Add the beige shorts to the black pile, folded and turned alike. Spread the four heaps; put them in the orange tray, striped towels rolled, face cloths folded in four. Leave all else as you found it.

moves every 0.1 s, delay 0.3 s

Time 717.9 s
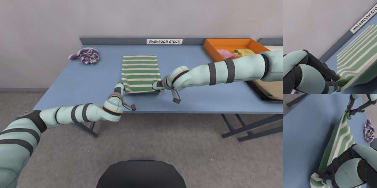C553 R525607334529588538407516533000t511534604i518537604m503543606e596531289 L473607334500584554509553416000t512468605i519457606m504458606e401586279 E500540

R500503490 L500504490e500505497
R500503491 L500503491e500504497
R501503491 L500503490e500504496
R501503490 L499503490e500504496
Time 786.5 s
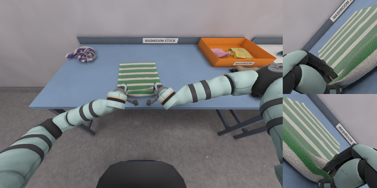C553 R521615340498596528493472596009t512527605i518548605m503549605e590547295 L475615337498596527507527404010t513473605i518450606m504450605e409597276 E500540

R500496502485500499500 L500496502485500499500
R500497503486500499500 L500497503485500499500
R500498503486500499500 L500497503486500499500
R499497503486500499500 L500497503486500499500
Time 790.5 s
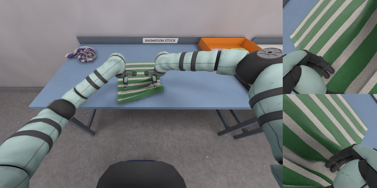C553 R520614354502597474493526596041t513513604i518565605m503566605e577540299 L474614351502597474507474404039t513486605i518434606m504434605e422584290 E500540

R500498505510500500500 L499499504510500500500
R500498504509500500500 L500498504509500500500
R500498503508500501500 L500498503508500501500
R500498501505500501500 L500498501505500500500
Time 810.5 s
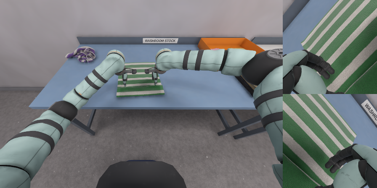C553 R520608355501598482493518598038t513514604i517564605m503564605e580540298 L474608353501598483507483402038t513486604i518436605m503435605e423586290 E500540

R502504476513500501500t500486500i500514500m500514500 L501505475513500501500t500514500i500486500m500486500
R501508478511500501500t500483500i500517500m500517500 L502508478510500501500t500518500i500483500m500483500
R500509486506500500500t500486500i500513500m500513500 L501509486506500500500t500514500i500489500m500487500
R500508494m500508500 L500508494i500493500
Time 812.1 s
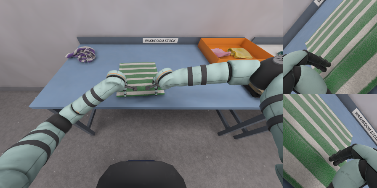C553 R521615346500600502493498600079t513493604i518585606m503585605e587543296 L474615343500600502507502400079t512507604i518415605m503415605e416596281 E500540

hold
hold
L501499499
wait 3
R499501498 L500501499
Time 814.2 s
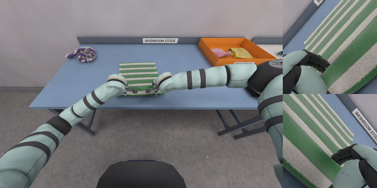C553 R521618345500600504493496600059t513504605i517576605m503574605e587545296 L475618342500600504507504400058t513496605i518424606m503426605e415597279 E500540

R500498496502500500500i500490500m500495500 L501498496502500501500t500495500m500505500
R500498496t500503500i500495500m500497500 L500499496t500497500i500506500m500503500
R500499496501500500500t500499500i500499500m500499500 L500499496501500500500t501495499i500506499m500503499
R500499496502500500500t501512497i500491498m500494499 L500499496502500500500t502480495i500514497m500508498
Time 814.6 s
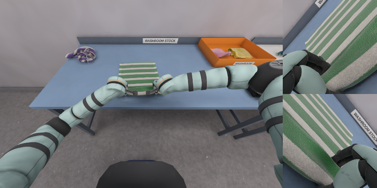C553 R521618343500600506493494600033t513516605i517563605m503561605e588546296 L475618341500600506507506400033t512483605i518436606m503439605e415598278 E500540

R500499496t502525492i500483495m500490497 L500499496t503471489i499520493m501512496
R500499496502500500500t502525492i500483495m500490497 L500498496501500500500t502480493i500513496m500508498
R500499496t501513496i500491497m500494498 L500498496502500500500t500492498i500506499m500505499
R500498496501500500500t500503500i500496500m500497500 L500499496t499499500i500502500m500502500
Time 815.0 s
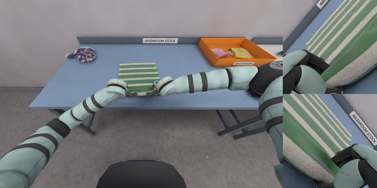C553 R521618342500600509493491599022t513522604i517556605m503557605e589546295 L475618339499600509507509401016t514474603i518446604m503444604e414599277 E500540

R500498496502500500500t499500501i500498500m500498501 L500499496502500500500t499501501i500502500m500501500
R500499496t499498501i500499500e500499500 L500499496t498502501i500502500m500502500
R500499496501500500500t499499501e498499501 L500499496501500500500t498502501i500501500m500501500
R500499496502500501500t499499501i500499500 L500499496502500500500t499502501m500501501
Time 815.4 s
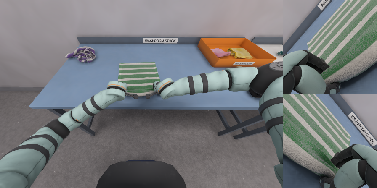C553 R521618341500599511493489599009t514531602i518551604m503553604e589547295 L475618338499599511507511401008t515469602i517448604m503448604e414600276 E500540

Rt499499501i500500501 L500499497i501500500
R500498498501500500500t499499500 L501498498t499501500
R500498498m500499500
Lt499501500
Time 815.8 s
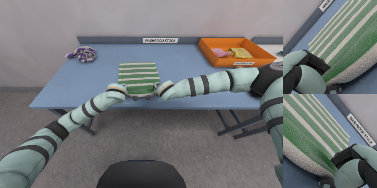C553 R521618340499599513493486599012t513528604i518551604m503551605e590547295 L475618337500599514507514401012t514473604i517448605m503448605e413600275 E500540

hold
Rt500499500 Lt500501501i499499501
R500498501t500493501i500507501m500507501 L500497501t500507502i499493502m500493501
R500497504499500500500t500481502i500519502m500519502 L499496503t500518501i500481501m500482501
R500497505t500474501i500527500m500523501 L499497504t500525500i500475500m500477501
R499497504t500478500i500523499m500523500 L499498505499500500500t500522499i500479499m500478499
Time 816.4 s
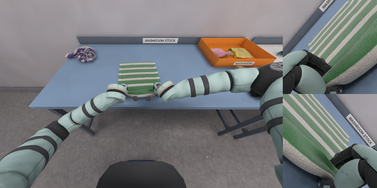C553 R521618340499599514493486599013t513526604i518552605m503551605e590547295 L475618337499599514507514401014t513475604i518447605m503448605e413601275 E500540

R499497504t500485498 L500497504m500485499
R500497504499500500500t500493499m500508499 L500497504
R500497504t500497499 L500497504500500500500
R499497504 L499497504499500500500
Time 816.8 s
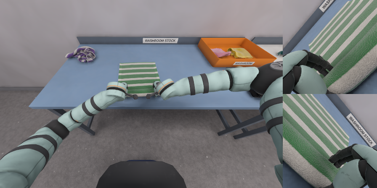C553 R521618342499599513493487599058t513504606i518576606m503573606e589546295 L475618339499599513506513401058t513496605i518424606m503427607e413600276 E500540

R499497504t500501500 L499497504
R500497504499500500500 L500497504
R500497504 L500497504499500500500
R500497504 L500498504
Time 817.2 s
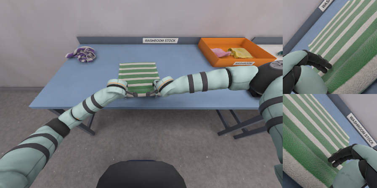C553 R521617344499599512493488599071t513497604i518581605m503580605e589546295 L475617341499599512506512401070t513502604i518420606m503419606e414599277 E500540

R500497504 L500498504
R500498504499500500500 L499497504500500500500
R499498504 L499497504
R499498504 L500497504499500500500
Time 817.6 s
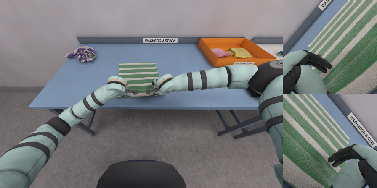C553 R521617346499599511493489599071t513498604i518581605m503581605e588546296 L475617343499599510507510401071t513503604i518420606m503419606e415597279 E500540

R500498503499500499500 L500498503
L500498501
R500498500 L500498500
hold
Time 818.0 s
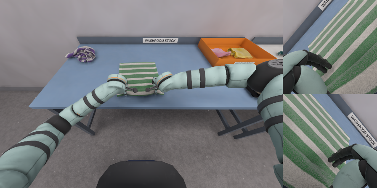C553 R520616348499600510493490599071t513498604i518581605m503581605e587546296 L474616345499600510506510401071t513503604i518420606m503419606e415596280 E500540

L500498499
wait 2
R500497499501500500500 L500497499
R500496500502500500500 L500495500501500500500
R500494501502500501500 L500494501502500500500
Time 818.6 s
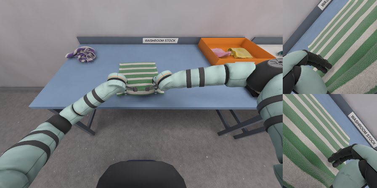C553 R520616349500600509493491599071t513498604i518581605m503581605e587545296 L474616346499600509506509401071t513503604i518420606m503419606e416596280 E500540

R500493502502500501500 L500493502503500500500
R500492504502500500500 L499492504
R500492506503500500500 L499492506502500500500
R499492507503500500500 L499493507503500500500
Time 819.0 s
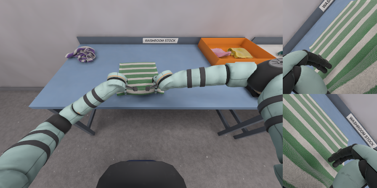C553 R520615350499599511493489599071t513498604i518581605m503581605e587545296 L474615347499599511506511401071t513503604i518420606m503419606e416596280 E500540

R499493508502500500500 L500494508503500500500
R499495509502500500500e495498502 L499494509
R499496509503500500500 L499495509502500500500
R499497509 L499497509
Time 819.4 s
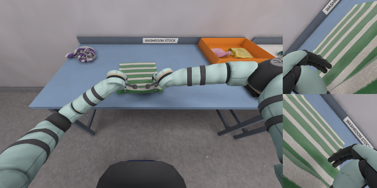C553 R520612353499599515493485599071t513498604i518581605m503581605e587544296 L474612350499599515506515401071t513503604i518420606m503419606e416594282 E500540

R500498510 L499498509501500500500e501493505
R500498507 L500498507e501493504
hold
hold
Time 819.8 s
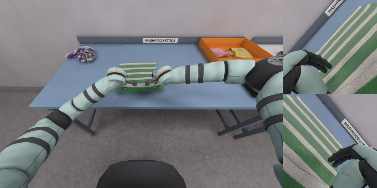C553 R520611358499599517493483598071t513498604i518581605m503581605e585544297 L474611355499599517506517402071t513503604i518420606m503419606e416593283 E500540

hold
hold
R499499504 L499499504
R499499509 L499499509
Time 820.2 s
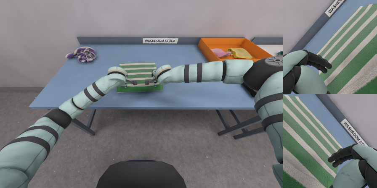C553 R520611359499599517493483598071t513498604i518581605m503581605e584544297 L474611357499599517506517402071t513503604i518420606m503419606e416591284 E500540

R499500510 L499500510
R500500510 L500500510
R499499510 L500499510
R499499510 L499499510
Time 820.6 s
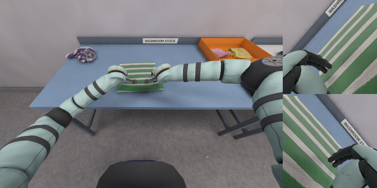C553 R520611362499599517493483598071t513498604i518581605m503581605e583545298 L473611359499599517506517402071t513503604i518420606m503419606e417591285 E500540

R499499510 L499499510
R499499509 L499499509
hold
R500498500 L500498500
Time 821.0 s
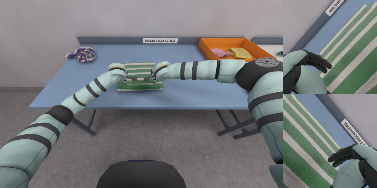C553 R519612367499599517493483598071t513498604i518581605m503581605e581546298 L473612364499599517506517402071t513503604i518420606m503419606e418589287 E500540

hold
R500498499
R500497499501500500500 L500497498501500500500
R500490496504500501500 L500490496504500500500
R501483491507500501500 L501483492508500501500
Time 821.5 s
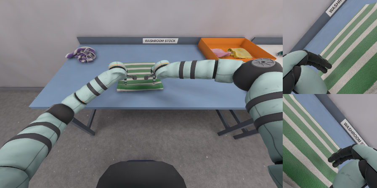C553 R519612369499598517493483598071t513498604i518581605m503581605e579547299 L473612367499599517506517402071t513503604i518420606m503419606e419588287 E500540

R502486484509500500500 L501486484509500501500
R502494478509500500500e511501496 L502493478509500500500
R501497477509500501500e510504496 L501497476509499501500e490510490
R501499477509500501500e509507497 L501498477508500501500
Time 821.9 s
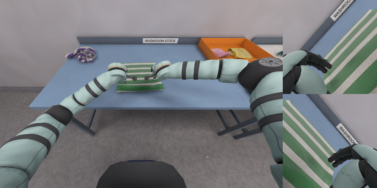C553 R519608367498597525493475597071t513498604i518581605m503581605e582546298 L473608364498597525506525403071t513503604i518420606m503419606e418588286 E500540

R501502481508500500500e507510497 L501502481507500501500
R500505485507500500500e504513498 L501506485507500500500
R501507486506500501500e503514498 L501507486507500500500
R501509487506500501500e503515498 L501508487507500501500
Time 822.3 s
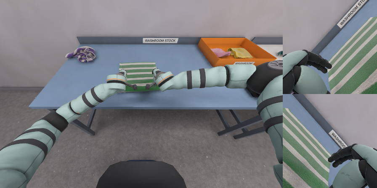C553 R520607358497592538494462592071t513498604i518581605m503581605e588546296 L474606355498593538506538408071t513503604i518420606m503419606e413593282 E500540

R501512492506500500500e500517499 L501512492506500501500
R500516497505500500500e498517500 L500516498504500500500
R500510499e496510501 L500510500502500500500
hold
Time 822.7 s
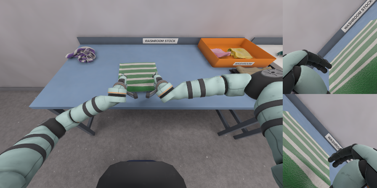C553 R520611353496588547494453588071t513498604i518581605m503581605e590552295 L474611350497588548506548412071t513503604i518420606m503419606e411598277 E500540

R500502500t500498500
L500500500
R501501501t501497500 L500500501
R501501505 L500500505
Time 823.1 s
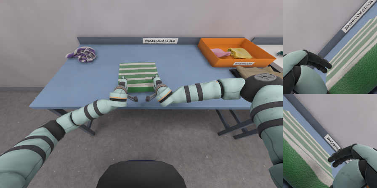C553 R520614353496587550494450586069t512500605i518581605m503581605e589556295 L474614350497587550506550414070t513502605i518420606m503419606e410599275 E500540

R500501509 L499500509
R500500510t501497500 L499498510t499501500
R500498510 L499496510
R500495510498500499500 L499493510498500500500
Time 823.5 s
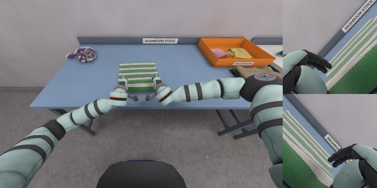C553 R520614355496587550494450586070t512498605i518581605m503581605e589556296 L474614352497587550506550413070t513502604i518420606m503419606e410599276 E500540

R500492510495500499500 L499490509495500499500
R499489511492500500500 L500488510492500499500t500499500
R499488513490500500500t500501500 L499489512489500500500
R499491514488500499500t500502500e488481505 L499491514488500499500
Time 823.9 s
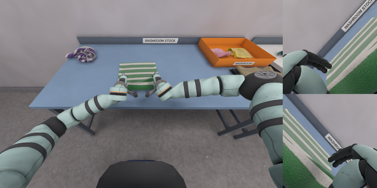C553 R520613358497588547494453588073t513496605i518581605m503581605e588555296 L474613356497588547506547412071t512503604i518420606m503419606e411597278 E500540

R499494516487500499500 L499494516488500499500
R498496516489500499500 L499496516489500499500
R499497515491500499500t499501500 L499497515491500499500
R499498514493500500500 L499499515493500500500
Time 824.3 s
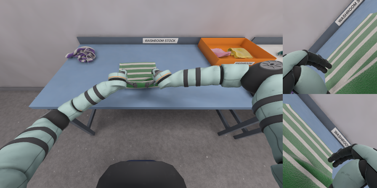C553 R519610364498595532493468595072t513497605i518581605m503581605e585547297 L473610362498595532506532405070t512502604i518420606m503419606e414592283 E500540

R499499514495500500500 L499500514495500500500
R499502514496500500500 L499502513496500499500e508489509
R499503512496500500500 L499503512496500499500
R499502507 L499501507
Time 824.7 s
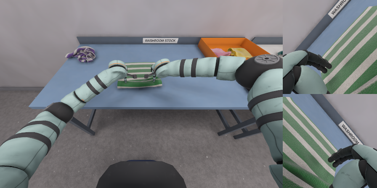C553 R519610371499598518493481598071t513498605i518581605m503581605e579544299 L473610369498598518506519402070t512502604i518420606m503419606e419586288 E500540

hold
hold
hold
hold
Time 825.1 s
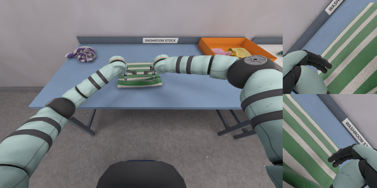C553 R518611376499599514493486599071t512498605i518581605m503581605e574545300 L473611373499599514507514401070t512502604i518420606m503419606e422583291 E500540

L500499499
R500497497501500500500t500503500i500497500m500497500 L500497498501500500500t500496500i500503500m500503500
R501490492504500500500t500508500i500491500m500491500 L501490492504500501500t500491500i500508500m500508500
R501485485508500500500t500501500i500499500m501500500 L501485485508500501500t500497501i500501500m500500499
R502488477511500500500t500512501i499493501m500496500e516495495 L501488477511500501500t501488500i500507500m500503499
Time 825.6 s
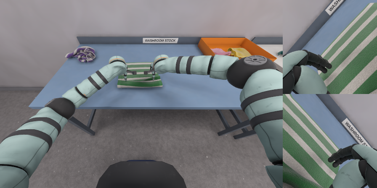C553 R518611376499599514493486599071t512498605i518581605m503581605e574545300 L473611373499599514507514401070t512502604i518420606m503419606e422583291 E500540

R502494471513500501500t500501500i500498500m500497500e518501494 L501494471513500501500t500498500i500501500m500502500
R502497470513500501500t500502500 L502497470513500501500i500503499m500505500
R502499470513500501500t500500499i500499499m500495500 L502499470513500501500t500499499i500503499m500505500
R502503468513500501500i500497500 L503502468513500501500i500503500m500505500
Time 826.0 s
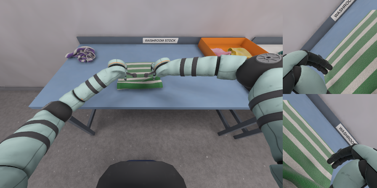C553 R519607370499597525493475597062t513503605i518577606m503577606e580543298 L473607367498597525506525403060t513496605i518424606m503422605e417586288 E500540

R502504470512500501500t500502500i500497500e510517496 L503503470512500501500t501485499i500509500m500505500e491516483
R501502482507500501500t500508500i500494500m500496499 L501501482507500500500t500499500i500501500m500502500e495508491
Rt501521497i500486498m500492498 L500500494e499502498
R500500499t500504500i500498500m500498500 Li500497500
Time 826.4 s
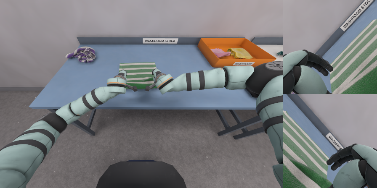C553 R520607358497589545493455589053t513506605i518572605m503571606e588548296 L474607355497590544506544411051t513492604i518429605m503428605e412595280 E500540

Rt500495500i500504500m500503501
Rm500505501
Rt500493500i500504500 Lt500501500
R500498498 L500499498
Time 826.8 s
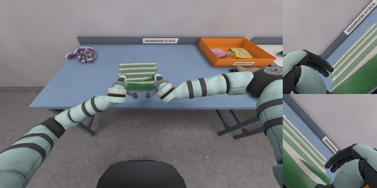C553 R520607354496587550494450586032t513520604i518562605m503565604e590550295 L474607351497587550506550414047t513489604i518431605m503430605e410597277 E500540

R500498496 L500499497 B502500500
R500499494 L500499494 B505500500
R500500493 L500499493 B507500500
R500499492 L500499492 B508500500
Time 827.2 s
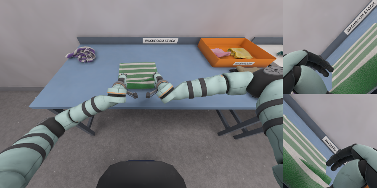C553 R520607353496587550494450586048t513509604i518569605m503570605e590550295 L474607350497587550506550413048t513491604i518430605m503430605e410597277 E500540

R501498489 L500498489 B510500500
R500499486 L500498487 B512500500
R500499486e500501500 L501499486 B513500500
R500499486 L500499486 B514500500
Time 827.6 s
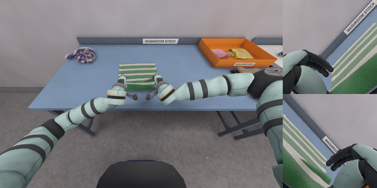C553 R520607351496587550494450586049t513509604i518569605m503570605e591551295 L474607348497587550506550413048t513491604i518430605m503430605e410598276 E500540

R500499485 L500499484e499504495 B515500501
R500499484 L501498484e499503495 B516500501
R501498484 L500498484e500505494 B516500500
R501498484 L500499484e500506494 B515500500
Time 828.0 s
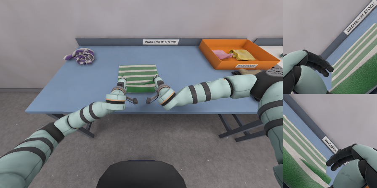C553 R520607345496587550494450586049t513509604i518569605m503570605e592551294 L474607342497587550506550413048t513491604i518430605m503430605e410601273 E500540

R500499484 L501499485 B514500500
R500499485 L501499486 B513500500
R500498487500501500500 L500498487 B512500500
R499498489 L500498489 B511500500
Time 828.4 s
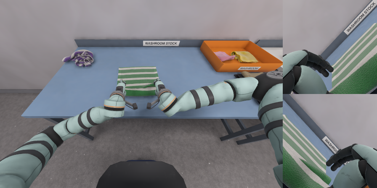C553 R521607338496587550494450586049t513509604i518569605m503570605e593553293 L474607335497587550506550413048t513491604i518430605m503430605e409603270 E500540

R499499491 L500499491 B509500500
R500499493 L500499492 B506500500
R500498494e499498501 L500498494 B504500500
R500498495 L500498496 B503500500
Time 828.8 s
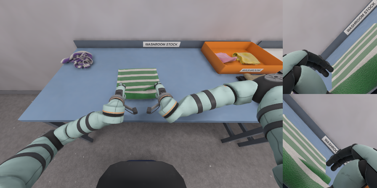C553 R520607332496587550495450586049t513509604i518569605m503570605e594555293 L475607330497587550506550413048t513491604i518430605m503430605e410606267 E500540

hold
hold
hold
R500498499
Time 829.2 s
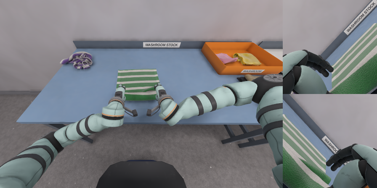C553 R521607330497587550495450586049t513509604i518569605m503570605e593555293 L475607328497587550506550413048t513491604i518430605m503430605e410607266 E500540

hold
hold
R500503499 L500503499
R500507499 L500507499
R500508499 L500508498
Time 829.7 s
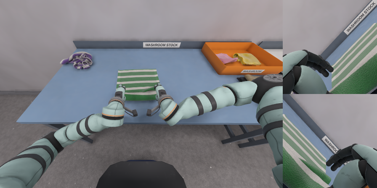C553 R521607330497587550495450586049t513509604i518569605m503570605e593555293 L475607328497587550506550413048t513491604i518430605m503430605e410607266 E500540

R499508499 L500508499
R499511500 L500511500
R500513501 L500513501
R500508500 L499508500
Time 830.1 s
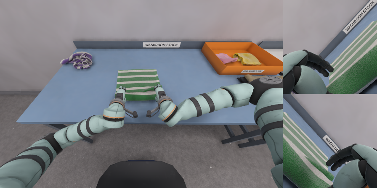C553 R521610330497587550495450586049t513509604i518569605m503570605e593558293 L475610327497587550506550413048t513491604i518430605m503430605e409607265 E500540

hold
R500499499
hold
Rt500504500i500497500m500497500 Lt500497500i500503500m500503500
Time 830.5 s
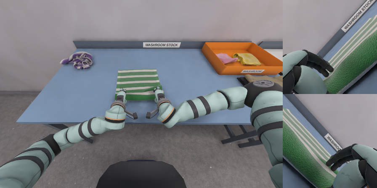C553 R520615331497587550495450586048t512509604i518569605m503570605e592561293 L474615328497587550506550413048t513491604i518430605m503430605e408608264 E500540

R500499500t500510500i500492500m500492500 L500499500t500491500i500509500m500508500
R500500500t500513500i500488500m500488500e497497502 Lt500488500i500512500m500512500
R500500500t500512500i500488500m500488500 L500500500t500488500i500512500m500512500
R500499500t501506499i500495499m500498499 L500500500t500495499i500503499m500502499
R500499500t502521493i499486496m500493497 Lt502480494i500513496m500506498
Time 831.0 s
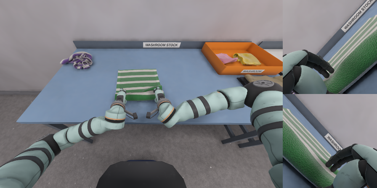C553 R520615331497587550495450587039t513514604i518565605m503566605e592561293 L474615328497587550506550413039t513487604i518435605m503435605e408608264 E500540

R500500499t504533485i499478491m501488495 L500499500t503468486i499521492m501511496
Rt504533484i499478491m501487496 L500500500t504466484i499523491m501513496e499497503
R500500499t503524487 L500500499t503475487m500510497e499497503
Rt503520490i500484494m500492498 L500500499t503478489i501518494
